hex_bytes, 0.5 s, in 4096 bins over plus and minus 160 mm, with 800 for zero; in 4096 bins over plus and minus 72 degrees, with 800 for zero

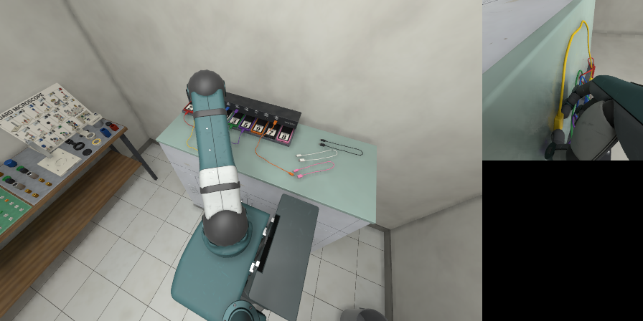R -108 780 657, 43 66 62, -82 -1 58, 9, tips 17 29 107, 21 61 107, 7 44 63. Base. Head -66 55. Camera 784, 0 82 57, 100 0 0

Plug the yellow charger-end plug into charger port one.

8257FE7D77D87E682FFFF8028537F77CD79D7E28007F788F800800800800800
